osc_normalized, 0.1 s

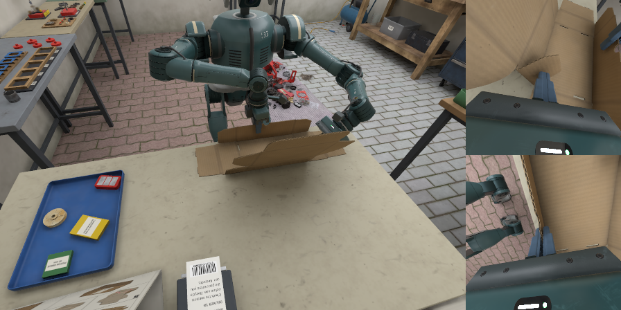R 428 -47 54, -1 9 -100, 100 -2 -1, 3. L 573 94 53, 6 -76 -64, -100 -7 0, 0. Base. Camera 1047 -303 618, -66 17 -73, 24 97 1

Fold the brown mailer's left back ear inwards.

[0.000, 0.000, 0.000, 0.000, 0.000, 0.000, 1.00, 0.027, -0.037, -0.044, 0.000, -0.001, -0.036, 0.99, 0.000, 0.000, 0.000]
